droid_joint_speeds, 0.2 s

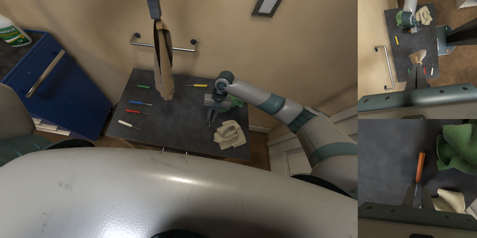R joints 48 30 -73 104 68 -98 69, 451 -123 775, -26 0 -97, 0 -100 0, 17. L joints 122 36 -91 110 122 -93 -14, 491 128 1277, -1 -8 -100, -100 0 1, 2. Torso joints 769. Base. Camera 115 9 1471, 41 6 -91, 15 -99 0

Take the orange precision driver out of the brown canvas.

[0.16, 0.05, 0.02, 0.22, 0.16, -0.11, 0.17, 0.84, 0.00, 0.00, 0.00, 0.00, 0.00, 0.00, 0.00, 1.00, 0.000, 0.000, 0.000, 0.00]
